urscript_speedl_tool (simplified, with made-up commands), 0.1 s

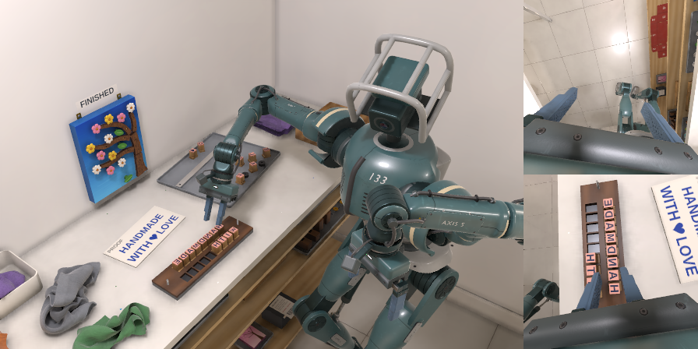R -164 1034 1194, -22 89 -39, -88 -1 48, 33. L 202 763 664, 0 100 0, -48 0 88, 110. Base. Camera 1927, -1 59 81, 100 1 0

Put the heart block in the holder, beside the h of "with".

right: speedl(in_tool([-0.205, 0.162, -0.094, 0.25, -0.39, -0.82]), a=5)
right: rq_move(179)
left: speedl(in_tool([0.000, 0.000, 0.000, 0.00, 0.00, 0.00]), a=5)
left: rq_move(0)
set_base([0.000, 0.000, 0.00])
